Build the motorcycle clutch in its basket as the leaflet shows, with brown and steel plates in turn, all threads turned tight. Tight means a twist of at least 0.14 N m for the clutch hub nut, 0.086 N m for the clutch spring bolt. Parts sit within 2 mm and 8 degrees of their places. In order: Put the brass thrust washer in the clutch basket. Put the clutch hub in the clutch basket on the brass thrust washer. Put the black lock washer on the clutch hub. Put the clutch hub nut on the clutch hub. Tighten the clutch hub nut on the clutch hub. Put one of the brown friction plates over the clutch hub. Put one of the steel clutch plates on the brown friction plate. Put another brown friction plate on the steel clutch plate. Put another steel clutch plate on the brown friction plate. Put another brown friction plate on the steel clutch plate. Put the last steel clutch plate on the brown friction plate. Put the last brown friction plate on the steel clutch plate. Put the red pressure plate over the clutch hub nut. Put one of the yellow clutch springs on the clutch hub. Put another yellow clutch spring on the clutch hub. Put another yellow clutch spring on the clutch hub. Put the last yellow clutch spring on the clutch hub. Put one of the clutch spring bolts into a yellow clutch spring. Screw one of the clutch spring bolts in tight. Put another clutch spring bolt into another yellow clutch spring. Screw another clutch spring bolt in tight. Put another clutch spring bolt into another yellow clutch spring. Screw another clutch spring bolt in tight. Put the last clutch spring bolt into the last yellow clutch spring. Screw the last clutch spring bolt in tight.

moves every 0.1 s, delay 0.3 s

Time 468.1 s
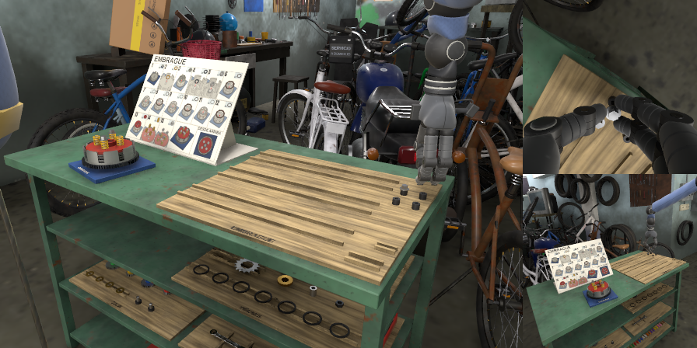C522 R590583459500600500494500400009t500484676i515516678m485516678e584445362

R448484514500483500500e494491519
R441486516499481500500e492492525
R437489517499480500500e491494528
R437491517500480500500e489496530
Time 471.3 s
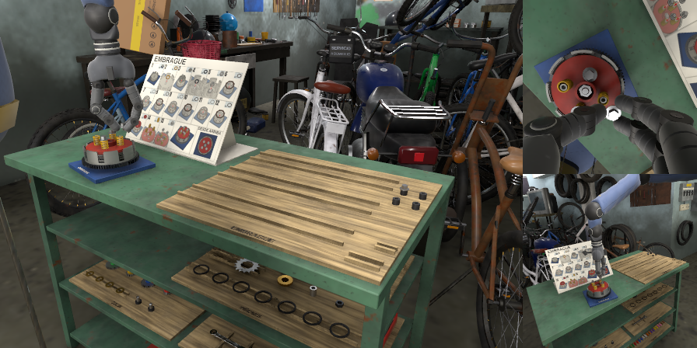C522 R406569510504600502596495527009t500484676i515515678m485516678e488433459

hold
hold
hold
hold
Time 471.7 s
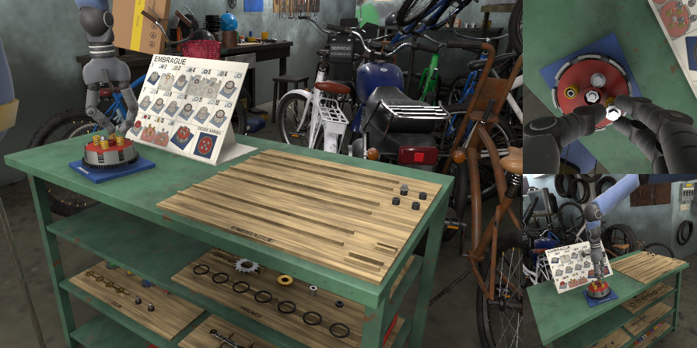C522 R404570511504600503596496526009t500484676i515515678m485516678e484434460

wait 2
R499502499
R499504499
R499504500
R499503500
R499503499
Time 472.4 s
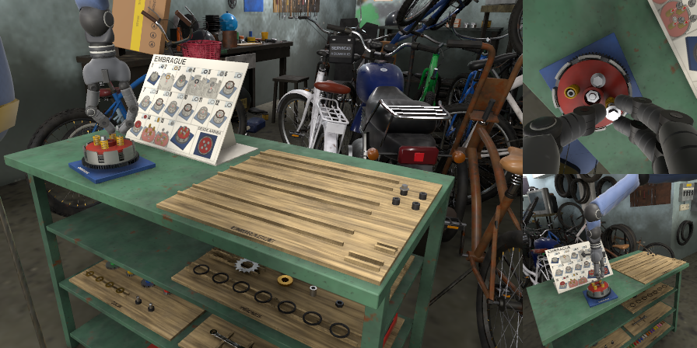C522 R404570511504600503596496526009t500484676i515515678m485516678e484434460

R498503499
hold
R499501499
hold
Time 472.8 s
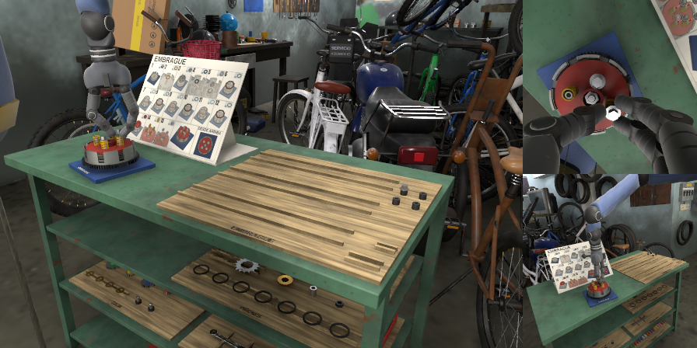C522 R404572511504600503596496526009t500484676i515515678m485516678e484436460

R499501499
hold
hold
hold
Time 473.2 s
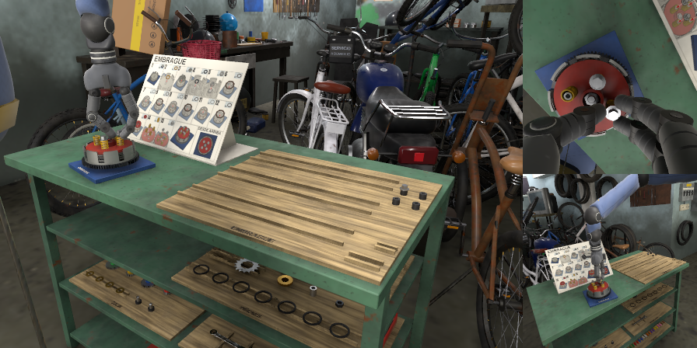C522 R404573511504600503596496526009t500484676i515515678m485515678e484436461

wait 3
R499499499
hold
hold
Rt500504499i500495498m500496498
Rt500501500i500498500m500499500
R499499499t500499500i500501500m500501500
Rt500498500i500502500m500502500
Rt500497500i500503500m500503500
hold
Rt500499500
Ri500501500
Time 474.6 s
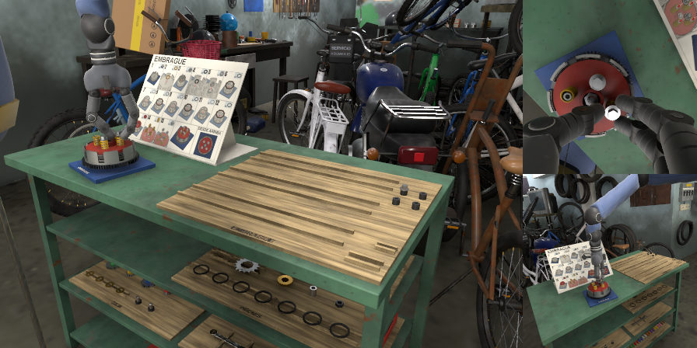C522 R404574511504600503596496526014t500481677i515517678m485517678e484437461

hold
R499496500498500502500t500499500
R499494500497500504500
R500494500498501503500
R500495499
R499497500500501500500
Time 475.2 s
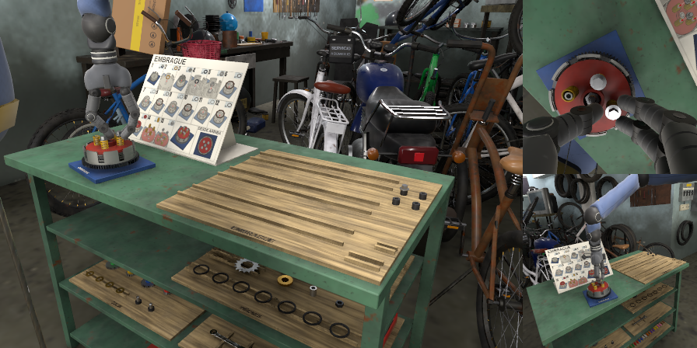C522 R404573511502600501596498526017t500480677i515519679m485519678e484437460

hold
hold
R499498499
hold
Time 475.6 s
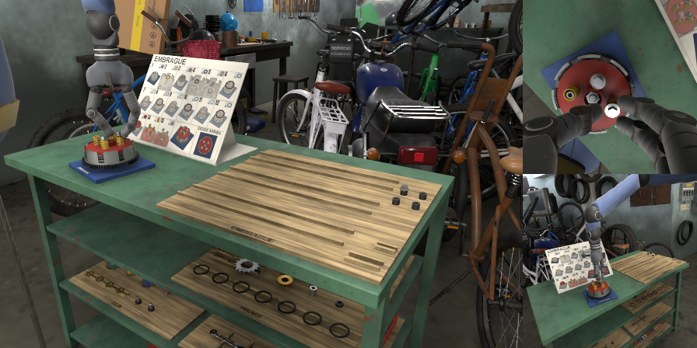C522 R404572511500600500597500525017t500479677i515519679m485519678e486437460

hold
Rt500505500i500494500m500495500
hold
Rt500505500i500494500m500495500
Rt500505500i500494500m500495500
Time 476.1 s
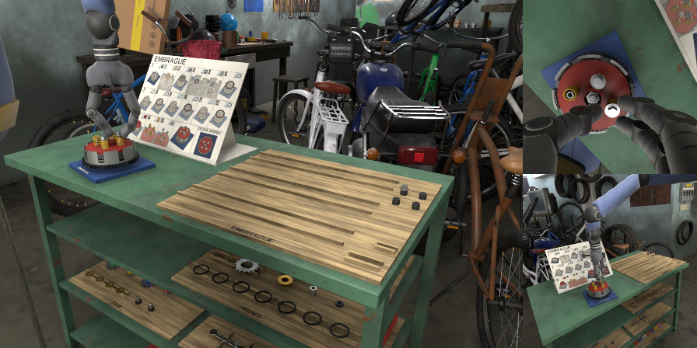C522 R404572511500600500597500525017t500479677i515519679m485519678e487437460

Rt500505500i500499499m500494500
Rt500501500m500494500
Rt500502499i500497499m500497499
Rt500505498i500495499m500497498
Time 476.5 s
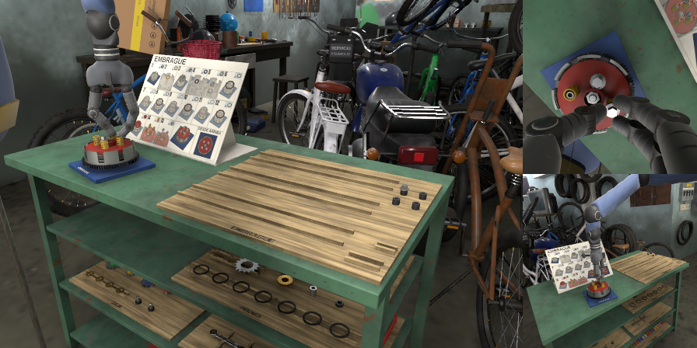C522 R404572511500600500597500525006t500485677i515513679m485513679e487437460

Rt500507497i500494498m500496497
Rm500496498
R499500500500509500500t500505498
R499501500500526500500
R499501501500541500500t500505498i500497499m500497499
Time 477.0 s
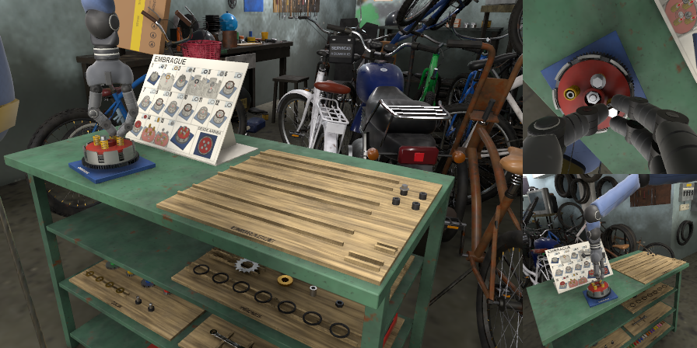C522 R404572511500600500597500525000t500487676i515510677m485510677e486437460

R499501501500549500500t500506498i500496499m500496499
R499501501500552500500
R499501501500553500500t500507497i500495499m500496499
R500501500501553500500e506522498
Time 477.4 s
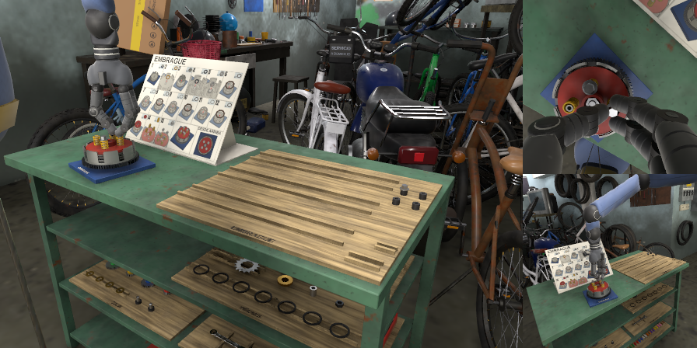C522 R404572511500600500599500484000t500488676i515509677m485510677e488441460

R500501500501553500500
R500501500500553501500
R500502500500553501500
R501502500500553500500e504519497
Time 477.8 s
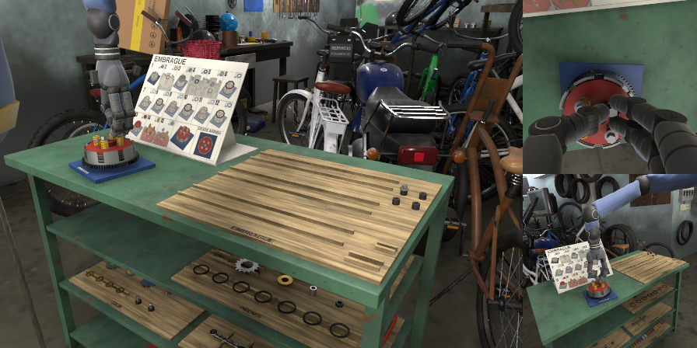C522 R404571512500600500561500421000t500488676i515509677m485509677e491449459

R500502499500552500500
R500502499500551500500
R500502499501551500500
R500502498501551500500
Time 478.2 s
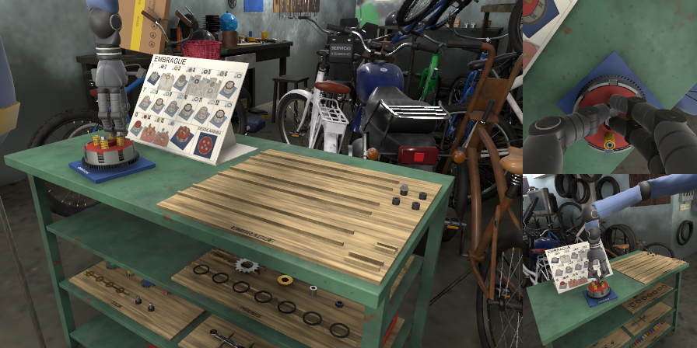C522 R405571512500600500490500401000t500488676i515509677m485510677e493457458

R500502498500551500500e502515497
R500502498500551500500
R499502498500550500500
R499502498500550500500e500514498
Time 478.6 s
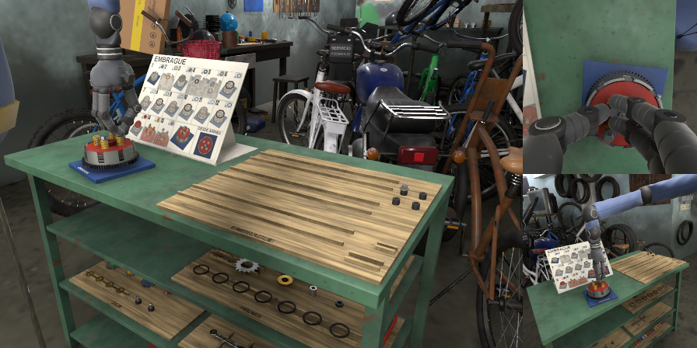C522 R406571512500600500426500433000t500488676i515508677m485509677e495464457

R499502498500551500500e500507499
R499502497500550499500e499502500
R499502498500549499500e499501500
R498502498500549500500e499503500
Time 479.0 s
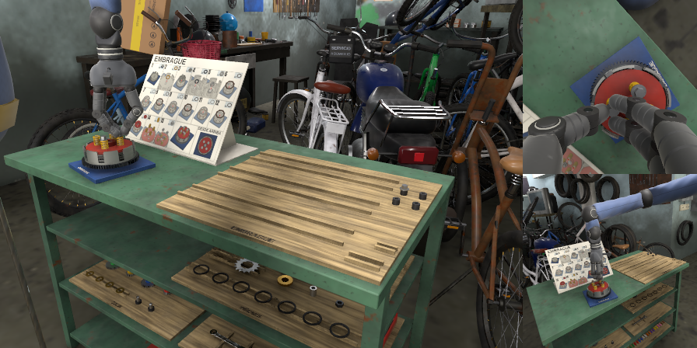C522 R406571511499600499400499498000t500488676i515508677m485509677e495469456

R498502498500550500500e499502500
R498502498500550500500e498504500
R498502498500550500500e499502500
R498502498500551500500e499502500
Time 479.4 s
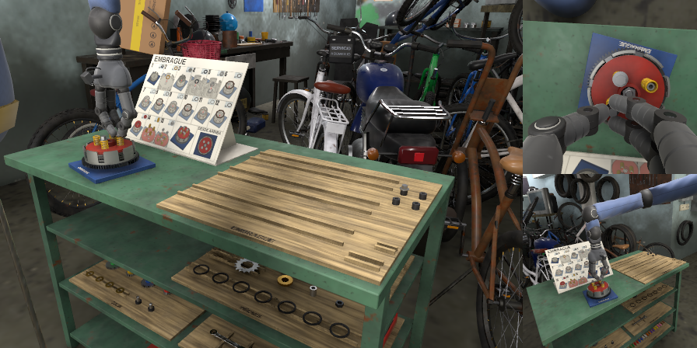C522 R405572511499600500423500564000t500488676i515508677m485509677e496469456

R498502498500551500500e497503501
R497502499500551500500e496504501
R498502499500544500500e496504501
R498502499500526500500
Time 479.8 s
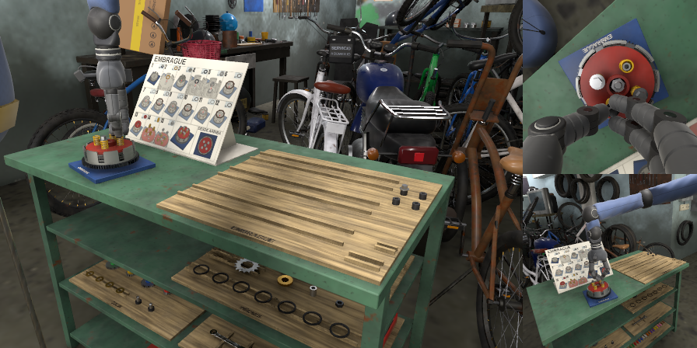C522 R405572510499600500485500599000t500488676i515508677m485509677e496469456

hold
R499502498499502500500
hold
hold
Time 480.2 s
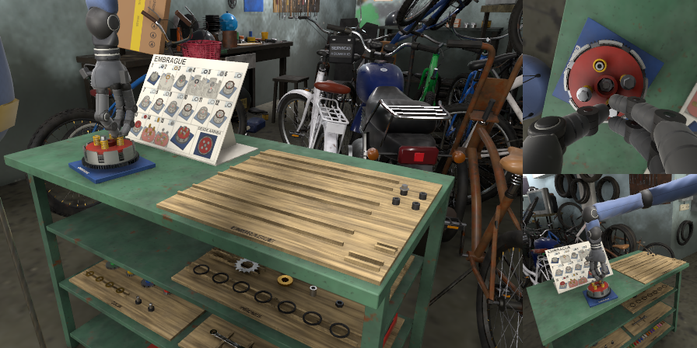C522 R404572511500600501534499594000t500488676i515508677m485509677e495469456

Rt500505498i500497499m500497499
Rt500501500i500499500m500499500e499496501
Rt500499500i500501500m500501500
Rt500497500i500503500m500503500e499495501
R499501499t500496500i500504500m500504500
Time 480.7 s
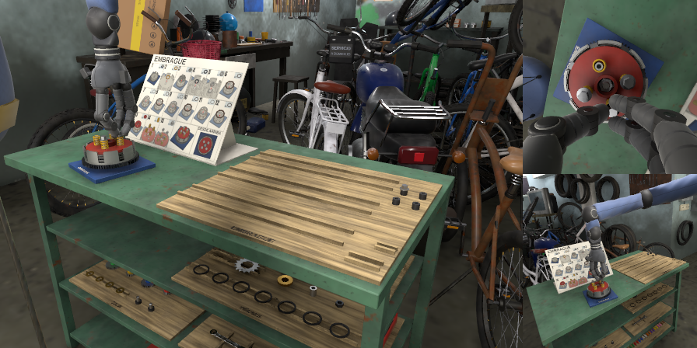C522 R404572511500600500535500594000t500488676i515508677m485509677e495469456

R499501499t500494500i500508501m500507501
Rt500494500i500512501m500510501
Ri500512501m500510501
Ri500507501m500506501
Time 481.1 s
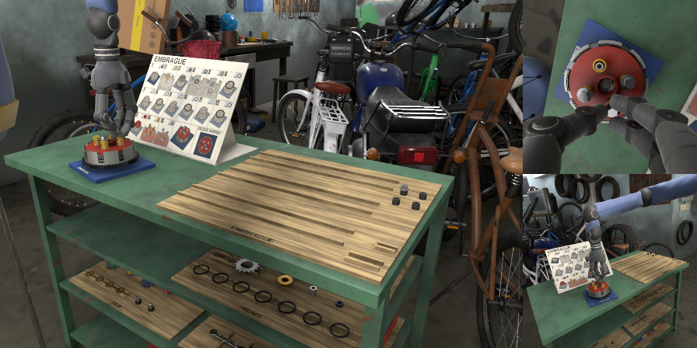C522 R404572510500600500535500594002t500485676i515509677m485510677e495466456

Ri500501500m500501500
R499498499i500498500
R499496499m500498500
R499494499500495500500e500492501
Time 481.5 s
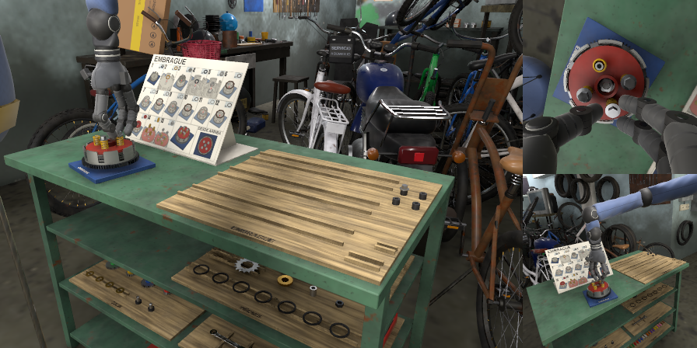C522 R405572510500600500535500594019t500479676i515521678m485521678e495467456

R499494499500479500500e500492501
R500495500501464499500
R501497499500455499500
R501497500500451500500
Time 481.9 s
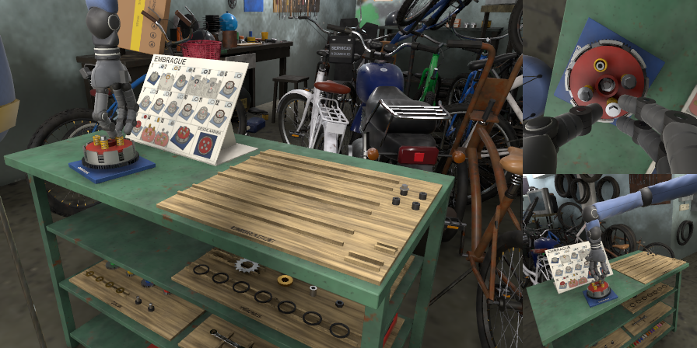C522 R405571510500600500533501595018t500479676i515520678m485520678e495465456

R500498500500450500500
R500499500500450500500e498485502
R500499500500450499500
R500498500500450499500
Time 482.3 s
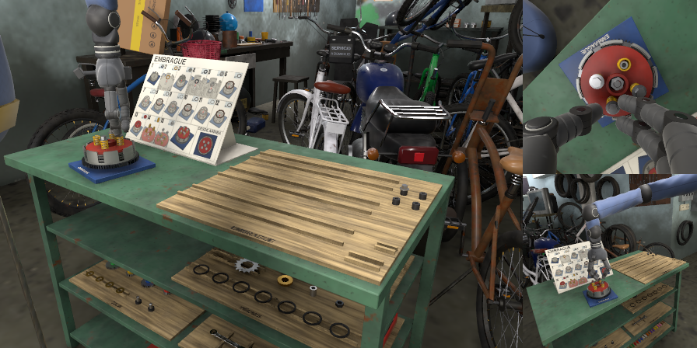C522 R405570510500600500473500596018t500479676i515519678m485519678e495461457

R500498501500451500500
R500499501500451500500e496484502
R500499501500450500500
R499498501500449500500
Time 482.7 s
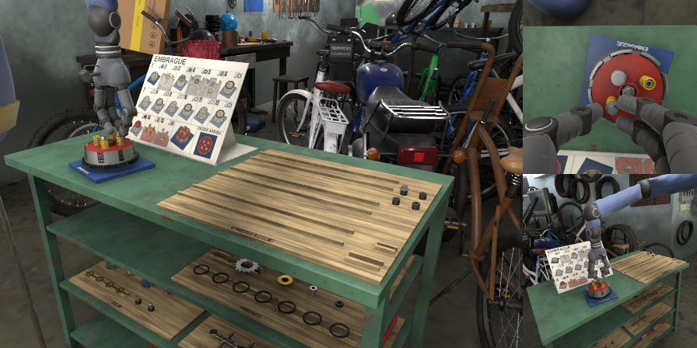C522 R405570511500600500416500554018t500479676i515519678m485519678e494454458

R499499501500449499500e493482503
R498498501500448499500
R497498501500448500500
R498499501500448500500e490483502
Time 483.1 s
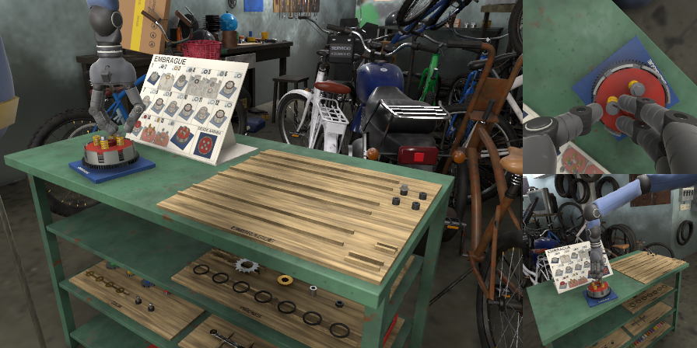C522 R406570511500600500401500484018t500479676i515519678m485519678e493447458

R498499501500448500500
R497498500500448500500
R497498499500448500500e488479501
R498498499501448500500
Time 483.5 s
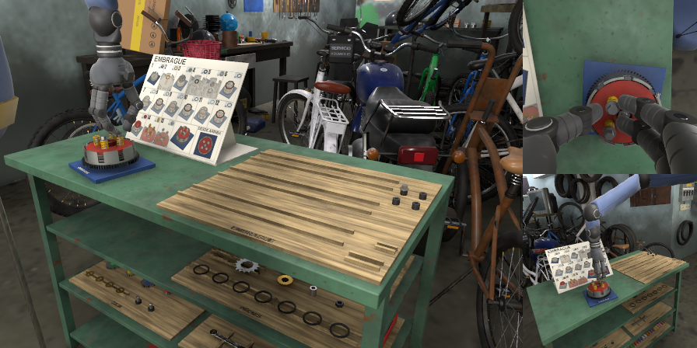C522 R405570512500600500439500421018t500479676i515519678m485519678e489438459

R497498499501447500500
R497499499500446499500e482479501
R497499499500446499500
R497500498500446500500
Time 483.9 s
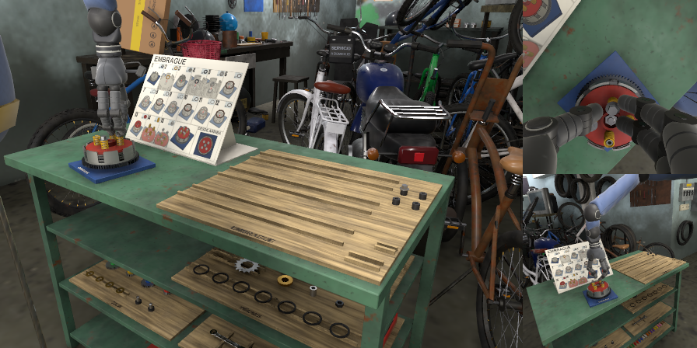C522 R405570512500600500510500401018t500479676i515519678m485519678e484429460

R498501498500445500500e482479499
R499502498500445500500
R498502497500445500500
R499502497500447500500
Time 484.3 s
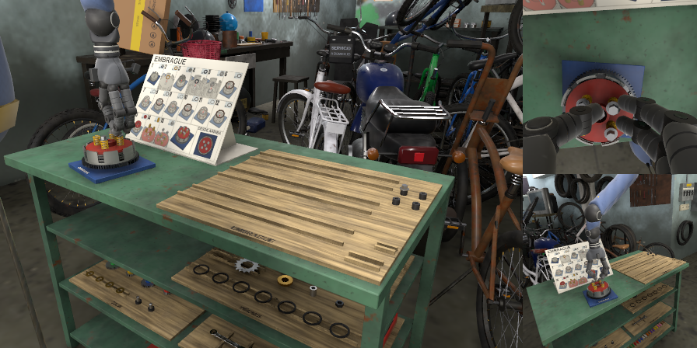C522 R404570512500600500578500437018t500479676i515519678m485519678e476420460

R499501498500464500500
R499500499501485500500
R500499499500497500500
R500499499500500500500
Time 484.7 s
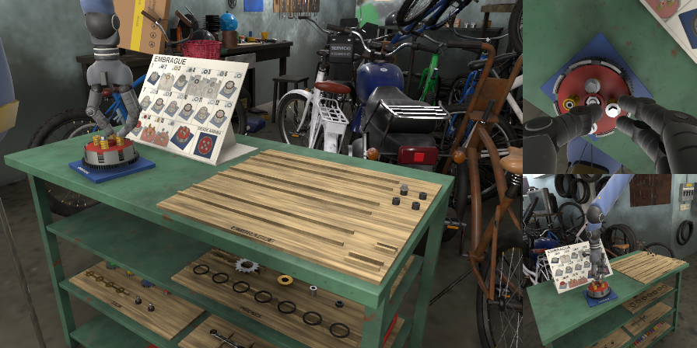C522 R404572511500600500599500511018t500479676i515519678m485519678e467411459

Rt500502500i500498500m500498500
Rt500504500i500496500m500495500
Rt500504500i500496500
Rt500504500i500496500m500495500
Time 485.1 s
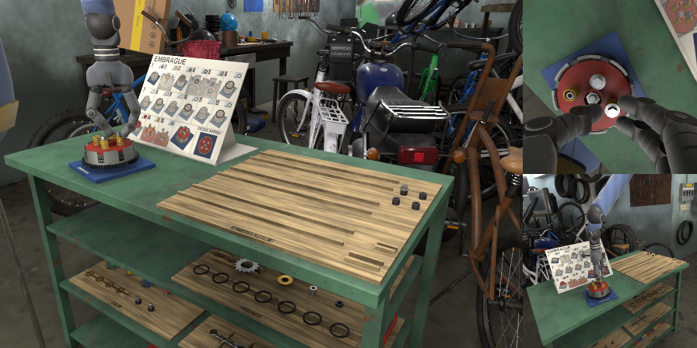C522 R404572511500600500597500525018t500479676i515519678m485519678e466409459

Rt500504500i500496500m500495500
Rt500504500i500496500m500499500
R499499500t500504500i500495500
Rt500499500i500495500
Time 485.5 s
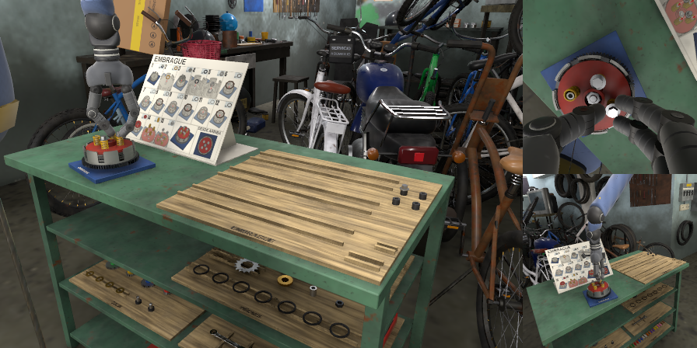C522 R404572511500600500597500524009t500483676i515515678m485515678e466409459

Ri500495500
Rt500502499i500499499m500498499
Rt500506498i500498498m500496498
Rt500507498i500497498m500495498
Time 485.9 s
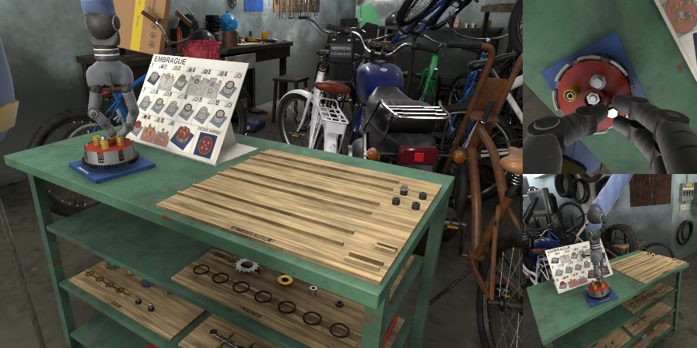C522 R404572511500600500597500524005t500485677i515510678m485514678e466409459

R499499499500501500500m500496499
R499500499500515500500e511513502
R500500500500533500500
R500501501500546500500m500497499
R500501501500553500500t500505498i500498499m500497499
R500501501500555500500
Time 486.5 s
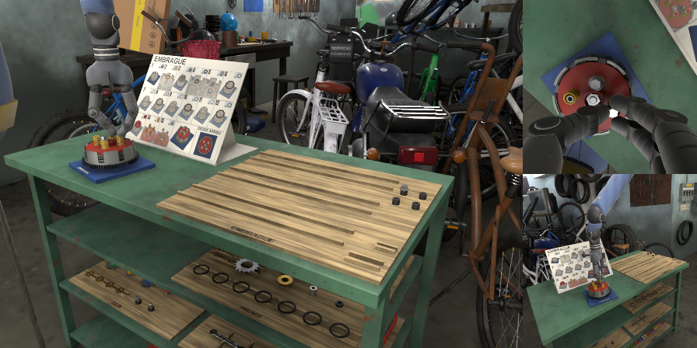C522 R404572511500600500599500510000t500488676i515508677m485512677e468411459

R500501500500556500500t500507497i500497499m500496499
R500501500500555500500e516527501
R501501500500555500500
R501501500500554500500
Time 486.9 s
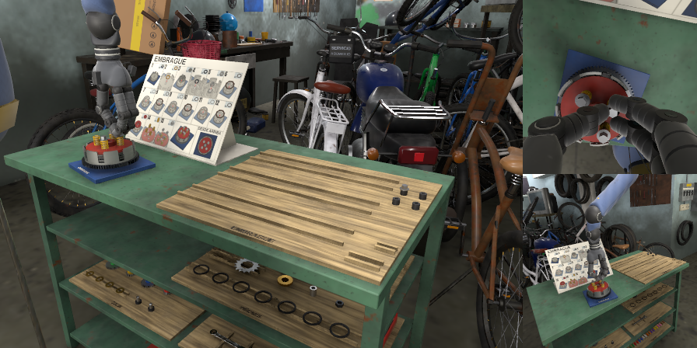C522 R404572512500600500580500440000t500488676i515508677m485511677e477421460

R501501499500554500500e513527500
R501501499501554500500
R501502499501553500500
R501502498500553500500e510524499
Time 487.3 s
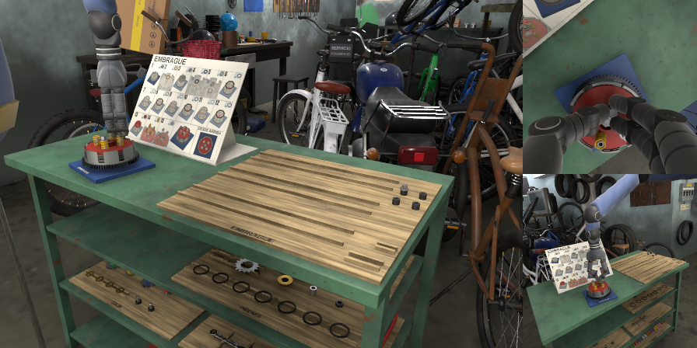C522 R405572512500600499514499401000t500489676i515508677m485511677e484431460

R500502498500553500500
R500502498500552500500
R500502498500552500500
R500502498500551500500e506522498
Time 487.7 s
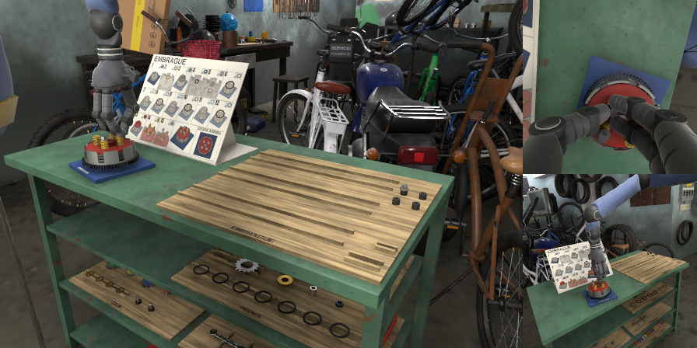C522 R406572512500600500441500419000t500489676i515508677m485511677e489440459

R499502497500551500500
R499502497500551499500
R499502498500551499500e502519498
R498502498500552500500
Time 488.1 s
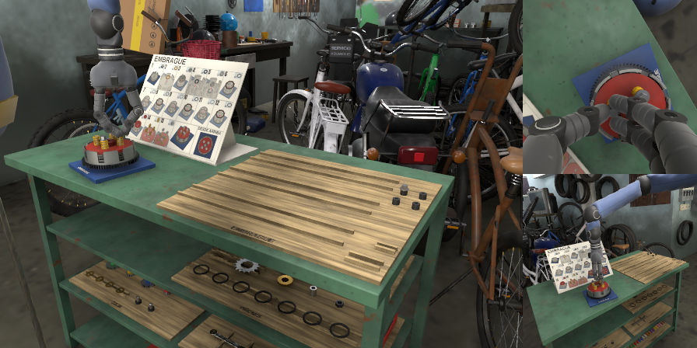C522 R406572511499600500402499481000t500489676i515508677m485511677e493449458

R498502498500552500500
R498502498500551500500e501518498
R498502498500551499500
R498502498500551499500
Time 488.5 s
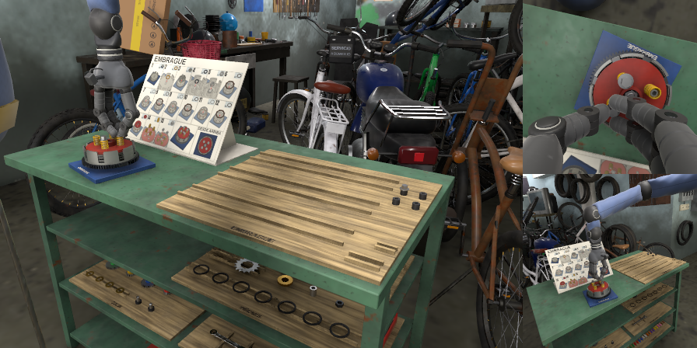C522 R406572511499600500415499552000t500489676i515508677m485510677e495457457

R498502499500551500500
R498502499500552500500e499516498
R498502499499547500500
R499502499499529500500
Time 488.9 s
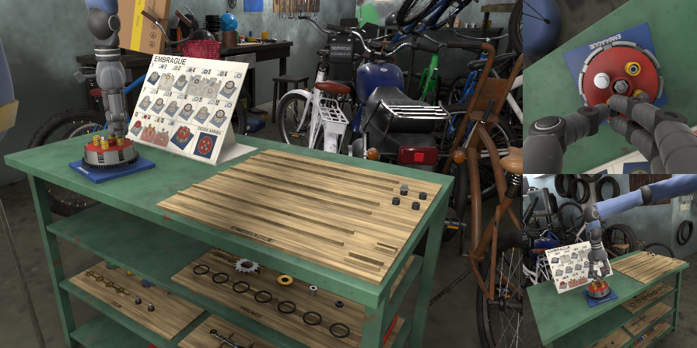C522 R405572510500600500472500596000t500489676i515508677m485511677e495463457

hold
hold
hold
Rt500503499i500499500m500498500e500498500
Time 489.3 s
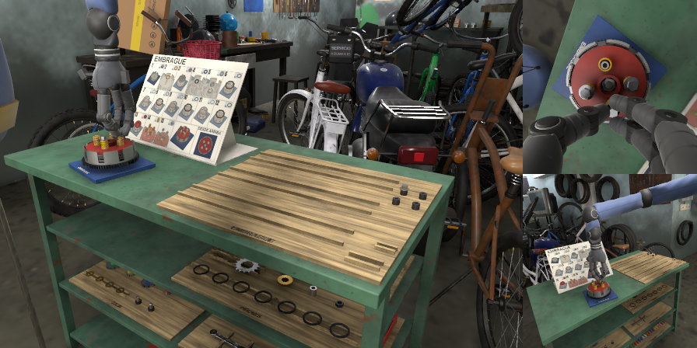C522 R404572510500600500524500597000t500489676i515508677m485510677e495468456

Rt500499500i500501500m500501500e499494501
R500501499t500498500i500502500m500502500
Rt500497500i500503500m500503500
Rt500496500i500505501m500505501
Rt500493500i500510501m500509501
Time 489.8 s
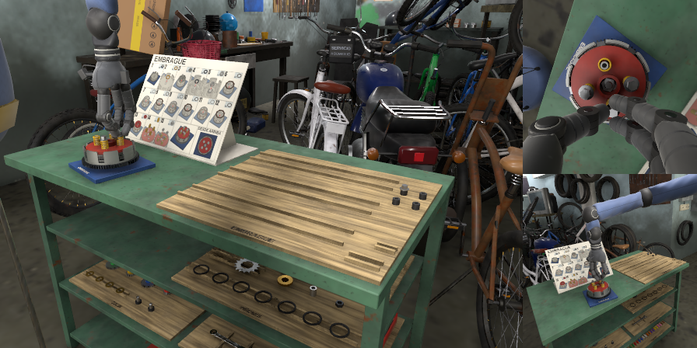C522 R404572510500600500524500597000t500488676i515508677m485510677e495467456

Rt500494500i500512502m500511502
Ri500512502m500506501
Ri500509502m500501501
Ri500501501
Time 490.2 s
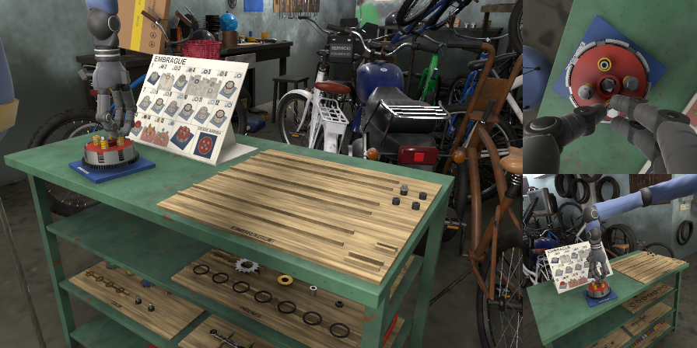C522 R405572510500600500524500597007t500483676i515511676m485515677e495466456

R498497499i500498500e499495501
R498495499e500489501
R499493499501489500500e500494501
R500494499500472500500i500499500
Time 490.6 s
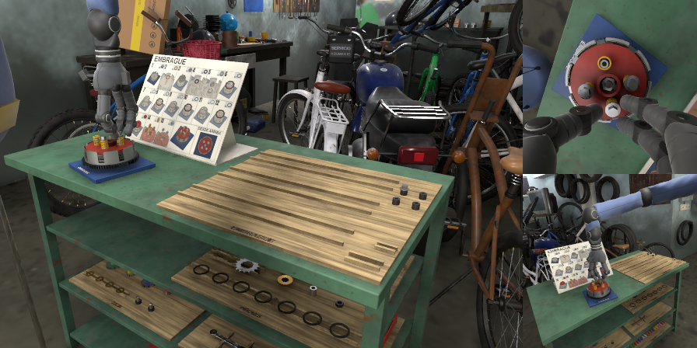C522 R405573510500600500524500597019t500479676i515523678m485520678e495466456

R501496499500459500500t500500501
R501497500500453500500
R500499500500451499500
R500499500500450499500e497485502
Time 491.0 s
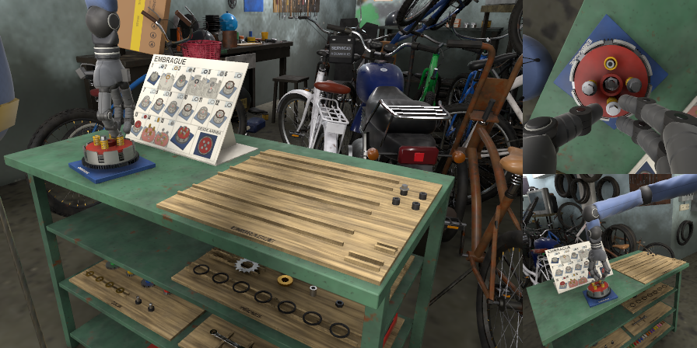C522 R405571510500600500506500600018t500479676i515520678m485519678e495463457

R500498501500450500500
R501498501500450500500
R500499500500449500500e495483503
R499499501500449499500
